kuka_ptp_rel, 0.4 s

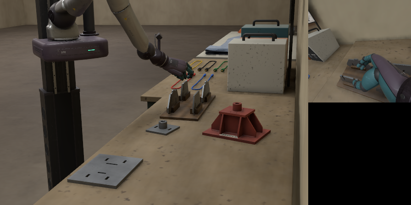R joints -16 68 41 112 -34 -26 29, 246 477 138, -54 51 -67, 69 72 -1, 42, tips 15 18 124, 24 75 125, 6 75 125, -10 40 66, -22 39 60. Torso joints 851. Base. Camera 1930 -482 521, -87 42 -26, 44 90 -2

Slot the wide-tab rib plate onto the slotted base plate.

PTP_REL {A1 -6.21, A2 5.14, A3 -2.40, A4 -3.60, A5 3.36, A6 -4.04, A7 -2.46}
GRIP(28.5)
SET_thumb({thumb_x 0.1, thumb_y 4.4, thumb_z 0.0})
SET_index({index_x 0.0, index_y -5.9, index_z 0.0})
SET_middle({middle_x 0.0, middle_y -5.9, middle_z 0.0})
